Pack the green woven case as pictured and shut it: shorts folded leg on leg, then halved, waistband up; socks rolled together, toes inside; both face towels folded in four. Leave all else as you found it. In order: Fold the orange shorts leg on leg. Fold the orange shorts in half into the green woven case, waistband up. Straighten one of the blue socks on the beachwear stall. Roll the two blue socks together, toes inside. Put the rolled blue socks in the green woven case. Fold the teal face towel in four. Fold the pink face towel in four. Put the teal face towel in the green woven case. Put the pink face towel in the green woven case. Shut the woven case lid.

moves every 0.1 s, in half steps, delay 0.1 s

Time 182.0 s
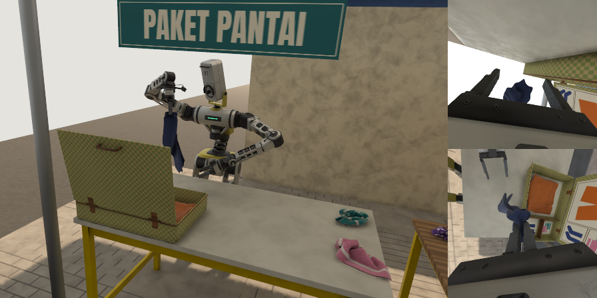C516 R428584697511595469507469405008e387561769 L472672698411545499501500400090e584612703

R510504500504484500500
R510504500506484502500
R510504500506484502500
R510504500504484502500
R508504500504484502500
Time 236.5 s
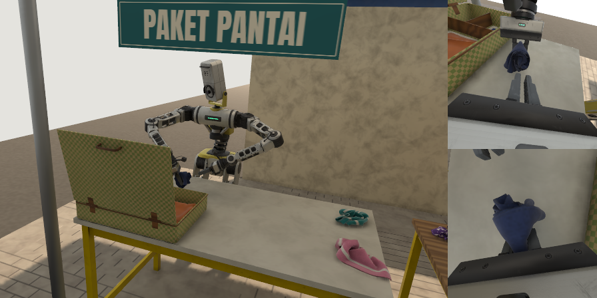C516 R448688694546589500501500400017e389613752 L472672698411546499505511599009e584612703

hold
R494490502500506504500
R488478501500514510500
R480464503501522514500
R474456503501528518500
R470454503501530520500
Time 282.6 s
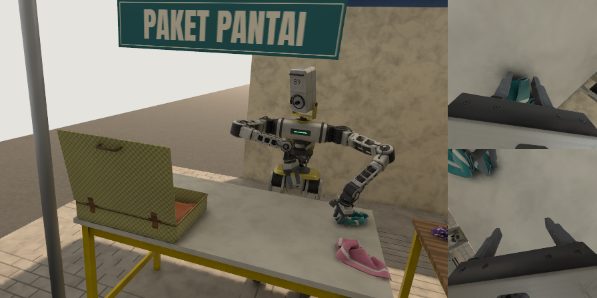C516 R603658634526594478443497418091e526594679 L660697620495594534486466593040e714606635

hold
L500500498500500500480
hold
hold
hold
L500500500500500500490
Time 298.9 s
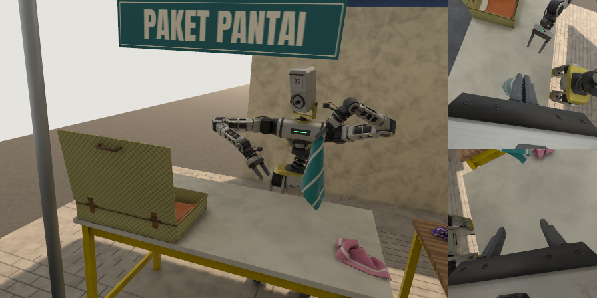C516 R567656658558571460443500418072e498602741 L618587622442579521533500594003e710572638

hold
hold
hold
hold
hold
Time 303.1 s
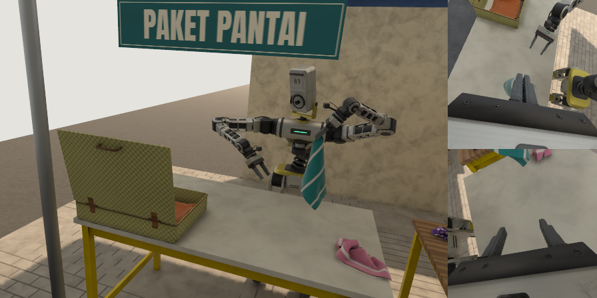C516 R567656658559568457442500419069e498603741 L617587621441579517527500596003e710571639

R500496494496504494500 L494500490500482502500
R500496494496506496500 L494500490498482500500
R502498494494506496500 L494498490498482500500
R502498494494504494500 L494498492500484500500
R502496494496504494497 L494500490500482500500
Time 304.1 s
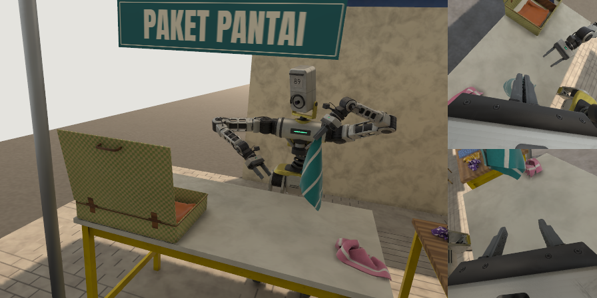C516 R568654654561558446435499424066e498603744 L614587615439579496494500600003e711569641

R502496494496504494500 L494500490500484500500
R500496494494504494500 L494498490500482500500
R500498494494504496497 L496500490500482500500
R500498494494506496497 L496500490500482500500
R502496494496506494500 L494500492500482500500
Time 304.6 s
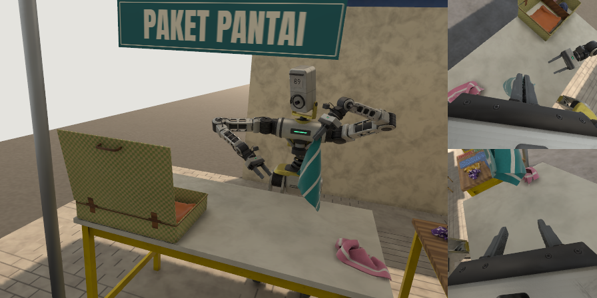C516 R568653653562552441432498427063e499604744 L613587613440579487478500598003e711566642

R502496494496504494500 L494500492498482500500
R500496494494504494500 L496500490498482500500
R500496494494504496500 L497500488500482500500
R500496494496504496500 L496498490500482500500
R502496494496504494500 L494498490500482500500
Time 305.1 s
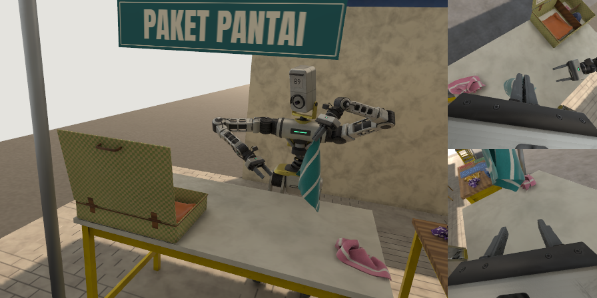C516 R568652651562546436428499430063e499605745 L611587610443579476462500592003e709563643

R500498494494506494497 L494500492500484500500
R500498494494506494497 L496500490500482500500
R502496494496504496500 L496500490500482500500
R502496494496504496500 L496500492500484500500e494484506
R500498496496504496500 L498500494500488500500e494486506
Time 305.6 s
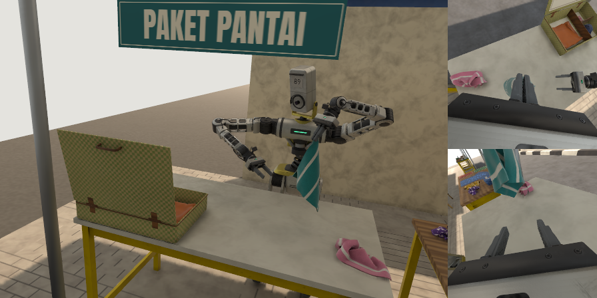C516 R569651649561541432425500433060e499605745 L610587607448579468447500585003e707560643

R500498498496502496500 L498500496500490500500
R500498498 L498500496500494500500
L500500498500496500500
L500500498
hold
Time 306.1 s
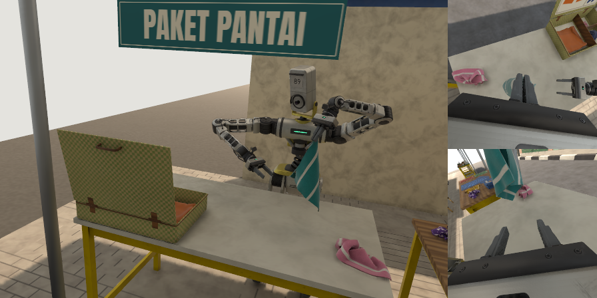C516 R569651649561538430425500434060e499606745 L610587606450579464442500581003e706558644

L500500500
hold
hold
hold
hold
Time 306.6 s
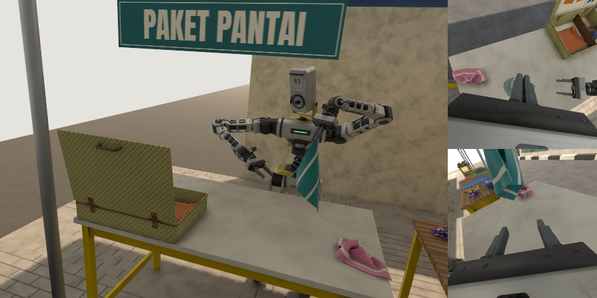C516 R569651649561538430425500434060e499606745 L610587606450579464442500581003e706558644

hold
hold
hold
hold
hold
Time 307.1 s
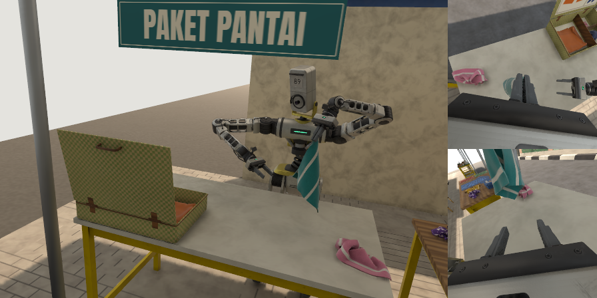C516 R569651649561538430425500434060e499606745 L610587606450579464442500581003e706558644

hold
hold
hold
hold
hold
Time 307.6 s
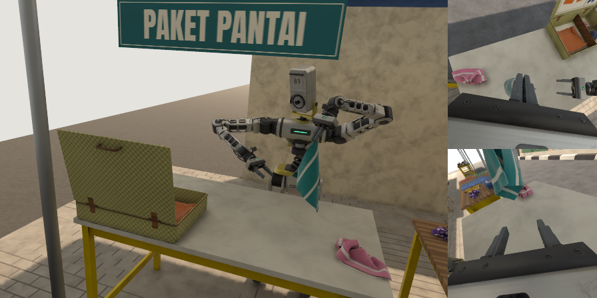C516 R569651649561538430425500434060e499606745 L610587606450579464442500581003e706558644

hold
hold
hold
hold
hold
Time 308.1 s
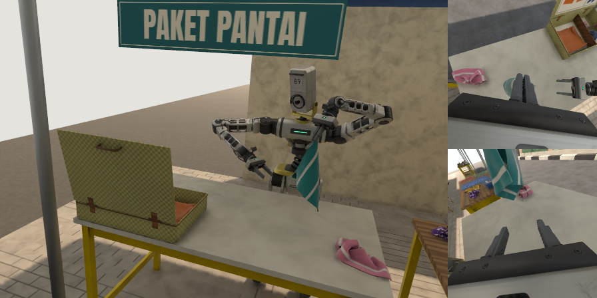C516 R569651649561538430425500434060e499606745 L610587606450579464442500581003e706558644

hold
hold
hold
hold
R496494490500496500500
R493486478500490500500
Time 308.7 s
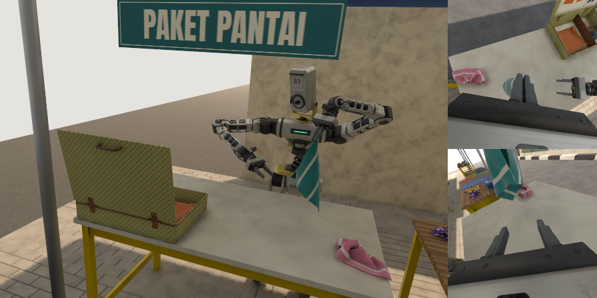C516 R569651649561538430425500434060e499606745 L610587606450579464442500581003e706558644

R492480466500482500500
R490474457500476500497
R492472458500474500500
R494472460500474502500
R496474464500474502500e502504448
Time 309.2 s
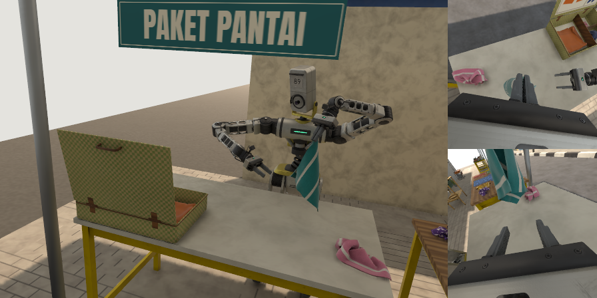C516 R567645640572538442437500422057e499611737 L610587606450579464442500581003e706558644

R497478468500474500500
R499480474500474500500
R503482478500474502497
R507484482500476502500
R513488487500476500500
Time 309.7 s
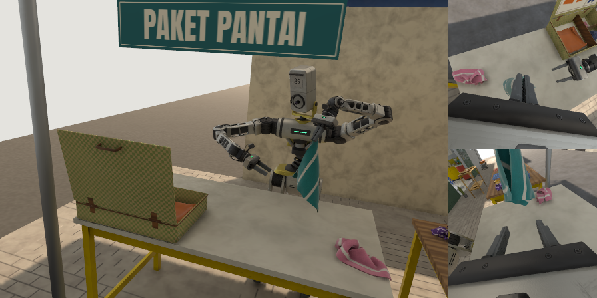C516 R566639632584539461458500409054e501613722 L610587606450579464442500581003e706558644

R525490487500474500500
R537490482500474500500
R547490480500476500500
R553492480500476500497e529496435
R553494480500478500500
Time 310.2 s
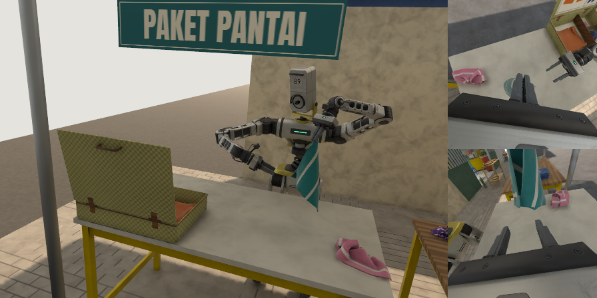C516 R574636627590539482481500402054e506615707 L610587606450579464442500581003e706558644

R549496484500482500500
R537498490500486500500
R526498493500490500500
R514500495
R504500498
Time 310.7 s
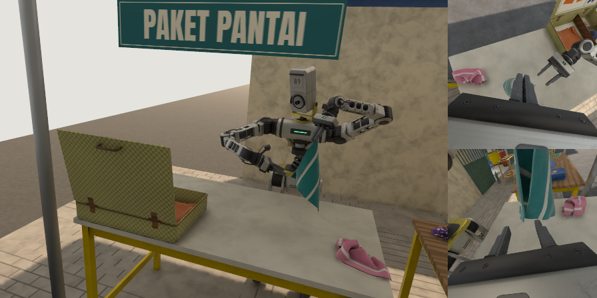C516 R585635624592539497497500400051e513614694 L610587606450579464442500581003e706558644

hold
hold
hold
hold
hold
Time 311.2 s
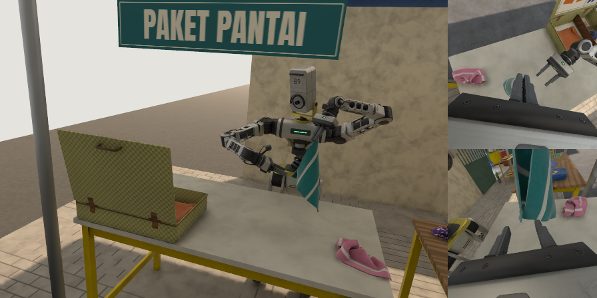C516 R586635623592539497497500400051e514614694 L610587606450579464442500581003e706558644

hold
hold
hold
hold
R510500504500500502496
R520502507500500502489
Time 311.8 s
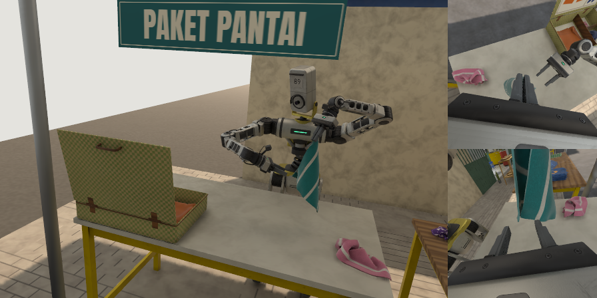C516 R586635624592539497497500400051e514614694 L610587606450579464442500581003e706558644

R530502509
R538506512500498500496
R542508510
R540510506e509500488
R536510502
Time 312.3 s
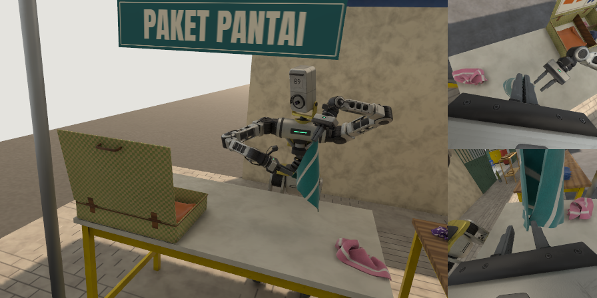C516 R595636626592539498498500400036e514615693 L610587606450579464442500581003e706558644

R530510499
R522512499
R516510499
hold
hold
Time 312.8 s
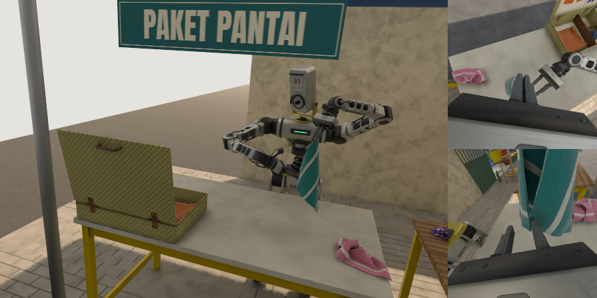C516 R602639626592539498498500400036e517616691 L610587606450579464442500581003e706558644

hold
hold
R500500500
hold
hold
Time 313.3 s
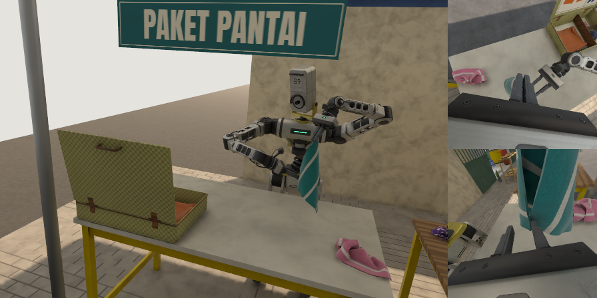C516 R602639626592539498498500400036e517617691 L610587606450579464442500581003e706558644

hold
hold
hold
hold
hold
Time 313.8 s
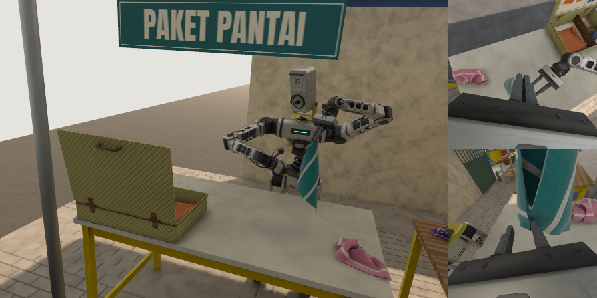C516 R602639626592539498498500400036e517617691 L610587606450579464442500581003e706558644

hold
hold
hold
hold
hold
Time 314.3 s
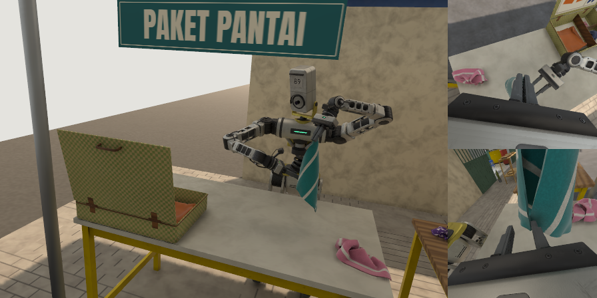C516 R602639626592539498498500400036e517617691 L610587606450579464442500581003e706558644

hold
hold
hold
hold
hold
hold
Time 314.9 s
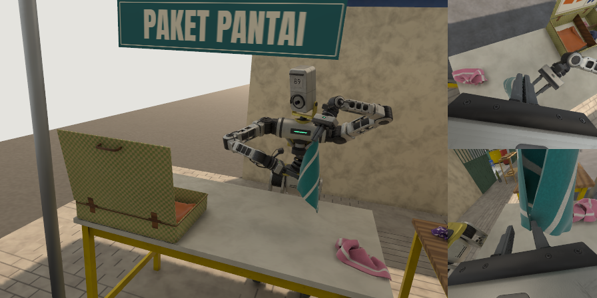C516 R602639626592539498498500400036e517617691 L610587606450579464442500581003e706558644

hold
hold
hold
hold
hold
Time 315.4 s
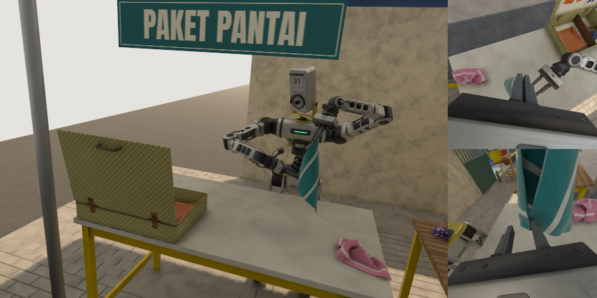C516 R602639626592539498498500400036e517617691 L610587606450579464442500581003e706558644

hold
hold
hold
hold
R498500498500500500505
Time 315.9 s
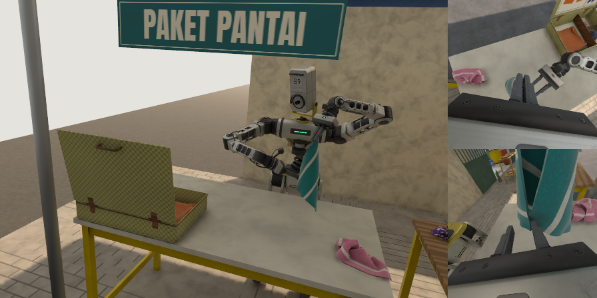C516 R602639626592539498498500400036e517617691 L610587606450579464442500581003e706558644

R498500496500500500510
R498498496
R496498496500500500504
R496498496
R496498496
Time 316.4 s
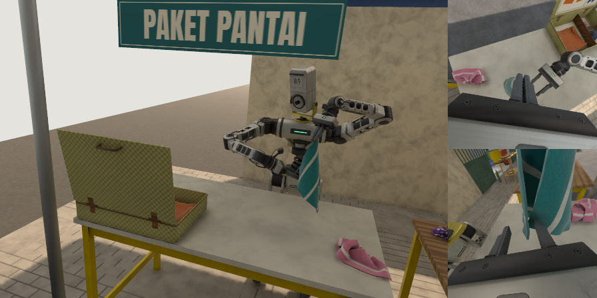C516 R601639625592539498498500400050e517616690 L610587606450579464442500581003e706558644

hold
R500500498
hold
hold
hold
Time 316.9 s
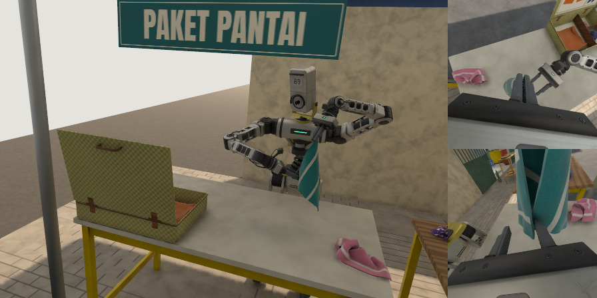C516 R601639624592539498498500400050e517616690 L610587606450579464442500581003e706558644

hold
hold
hold
hold
hold
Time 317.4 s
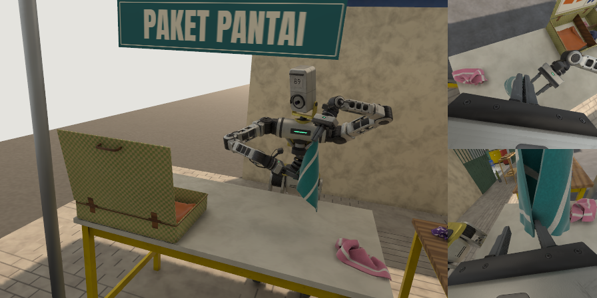C516 R601639624592539498498500400050e517616690 L610587606450579464442500581003e706558644

hold
hold
hold
hold
hold
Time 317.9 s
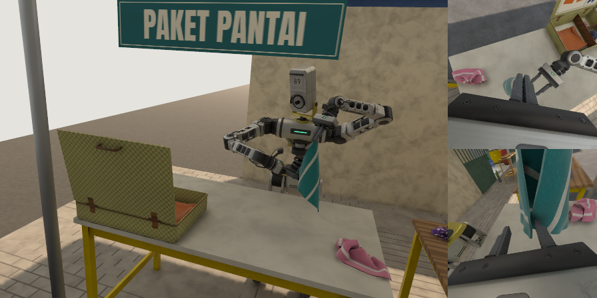C516 R601639624592539498498500400050e517616690 L610587606450579464442500581003e706558644

hold
hold
hold
hold
hold
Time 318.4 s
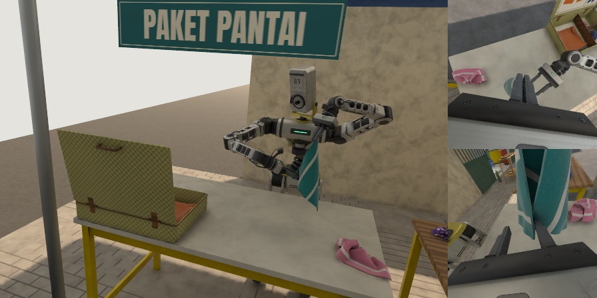C516 R601639624592539498498500400050e517616690 L610587606450579464442500581003e706558644

hold
hold
hold
hold
hold
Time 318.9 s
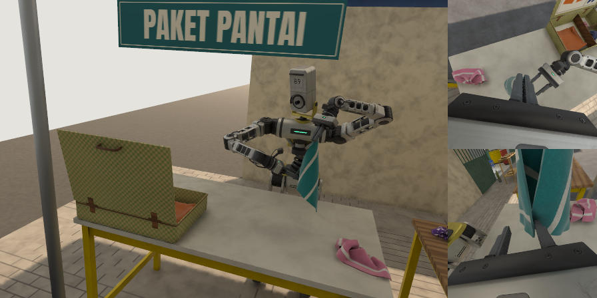C516 R601639624592539498498500400050e517616690 L610587606450579464442500581003e706558644

hold
hold
hold
hold
hold
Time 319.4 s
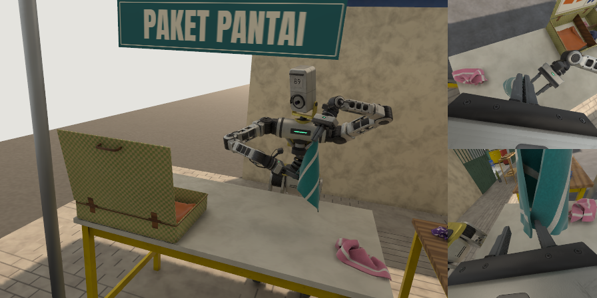C516 R601639624592539498498500400050e517616690 L610587606450579464442500581003e706558644

hold
hold
hold
hold
hold
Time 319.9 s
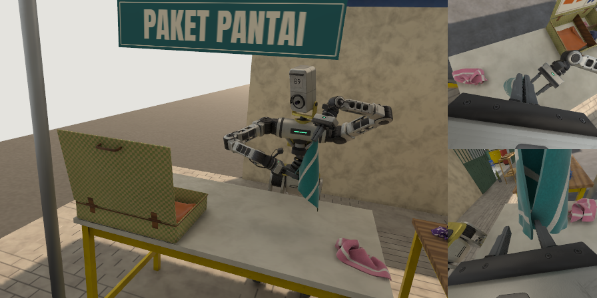C516 R601639624592539498498500400050e517616690 L610587606450579464442500581003e706558644

hold
hold
hold
hold
hold
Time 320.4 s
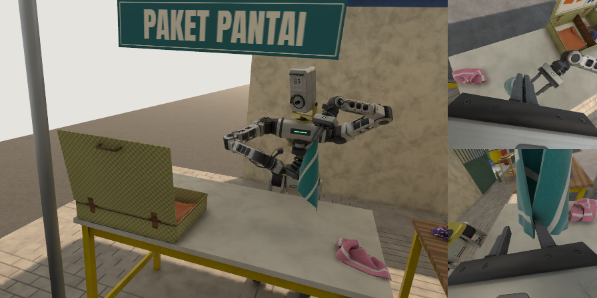C516 R601639624592539498498500400050e517616690 L610587606450579464442500581003e706558644

hold
hold
R500500500500502500491
R500502496
R500506492500500498490
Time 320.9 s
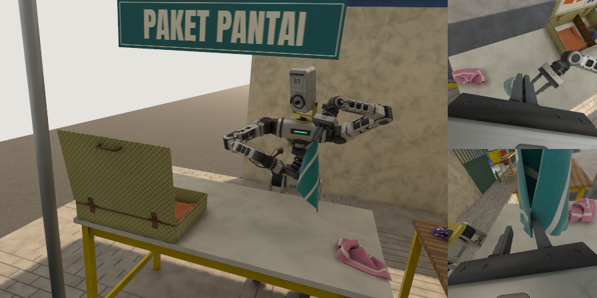C516 R601639624592539497497500400041e517616690 L610587606450579464442500581003e706558644

R502506490
R502504492502500500500
hold
hold
hold
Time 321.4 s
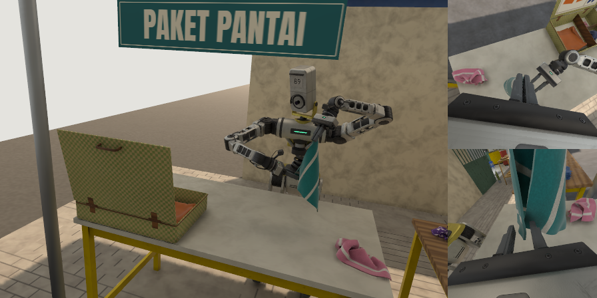C516 R601640623592539498497501400031e519617689 L610587606450579464442500581003e706558644

R498500500500500500469
hold
R500500498
hold
hold
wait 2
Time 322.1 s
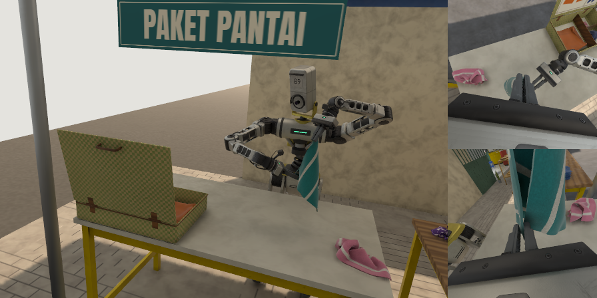C516 R601640622592539498497501400003e519617688 L610587606450579464442500581003e706558644

hold
hold
hold
hold
hold
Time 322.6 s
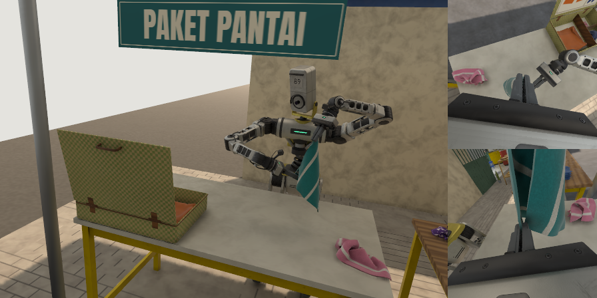C516 R601640622592539498497501400003e519617688 L610587606450579464442500581003e706558644

hold
hold
hold
hold
hold
R498498502500500502500 L502502502504496500500
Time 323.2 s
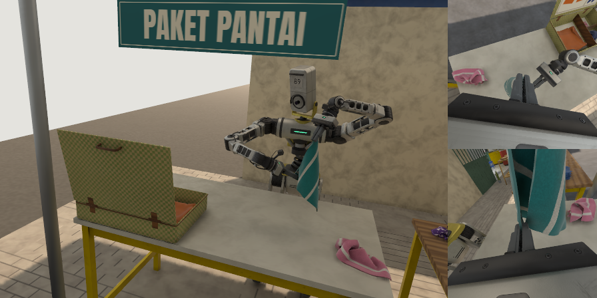C516 R601640622592539498497501400003e519617688 L610587606450579464442500581003e706558644

R496496504502502506500 L506506504508490502500
R492494508503502512500 L508512506514482503500
R492494510503502516500 L510514508518476503500
R490492510503502516500 L512516509518476501500
R489490512503502516500 L512516509518476501500
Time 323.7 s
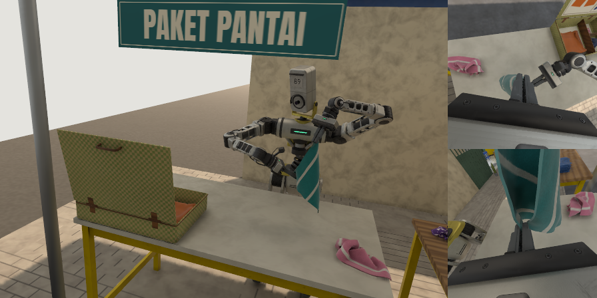C516 R599638624588547497495502400003e517613689 L611589608453582466431490572003e706558644

R489492512503502516500e492464502 L512516509518476503500e500492506
R492492510505502516500 L512516509520476503500
R492490510505502516500 L512514509518474503500
R490490510503502516500 L512516509518474501500
R490490510503502516500 L510516510516474501500
